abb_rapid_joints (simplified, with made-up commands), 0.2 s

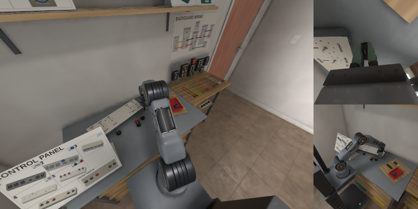R joints 15 48 82 0 50 50, 581 -137 94, 1 0 -100, -91 -42 -1, 13. Torso joints 580. Base. Camera 8 122 750, 59 -39 -71, -54 -84 0
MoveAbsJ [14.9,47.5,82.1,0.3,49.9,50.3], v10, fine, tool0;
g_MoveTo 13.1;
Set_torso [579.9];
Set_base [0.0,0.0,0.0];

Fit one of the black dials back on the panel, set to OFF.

MoveAbsJ [12.8,52.3,72.1,0.5,55.3,27.9], v200, fine, tool0;
g_MoveTo 0.0;
